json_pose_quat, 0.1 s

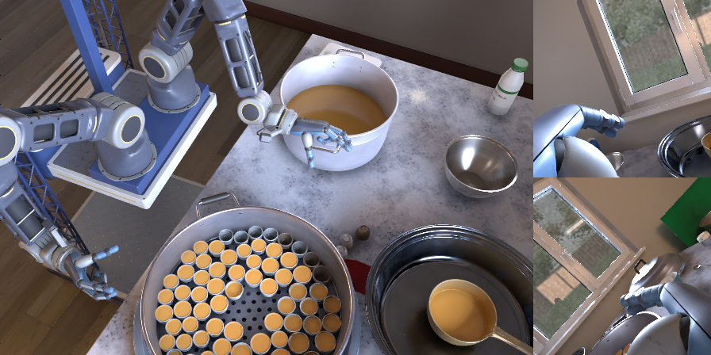R 397 -474 994, 88 45 15, 46 -89 -2, 81, tips 13 -11 103, 20 89 104, 5 90 105, -9 34 56. L 743 -34 1043, 66 -31 -68, -74 -42 -53, 81, tips 13 11 103, 20 -89 104, 5 -89 105, -9 -34 56. Camera 894 -790 1973, -23 55 -80, 93 38 -1
{"right": {"position": [0.397, -0.474, 0.994], "rotation": [0.188, -0.634, -0.147, -0.736], "gripper": 0.081, "thumb": [0.013, -0.011, 0.103], "index": [0.020, 0.089, 0.104], "middle": [0.005, 0.090, 0.105], "ring": [-0.009, 0.034, 0.056]}, "left": {"position": [0.743, -0.034, 1.043], "rotation": [0.074, -0.747, 0.534, -0.390], "gripper": 0.081, "thumb": [0.013, 0.011, 0.103], "index": [0.020, -0.089, 0.104], "middle": [0.005, -0.089, 0.105], "ring": [-0.009, -0.034, 0.056]}}

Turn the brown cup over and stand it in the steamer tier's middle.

{"right": {"rotation": [0.188, -0.633, -0.147, -0.736], "thumb": [0.013, -0.010, 0.103], "ring": [-0.009, 0.034, 0.055]}, "left": {"position": [0.762, -0.046, 1.023], "rotation": [0.088, -0.727, 0.590, -0.340], "thumb": [0.013, 0.010, 0.103]}}
